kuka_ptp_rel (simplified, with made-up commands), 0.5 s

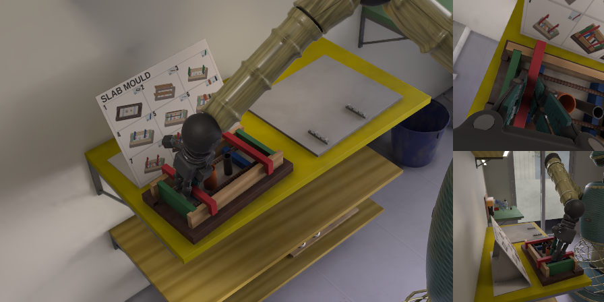R joints 130 -9 54 90 113 56 92, 723 265 82, 37 -5 -93, -13 -99 0, 16. Torso joints 403. Base. Camera -64 958 1141, 50 -54 -68, -77 -63 -7

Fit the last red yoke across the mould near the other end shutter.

PTP_REL {A1 0.19, A2 -0.05, A3 -0.14, A4 0.15, A5 -0.06, A6 -0.09, A7 0.60}
GRIP(31.3)
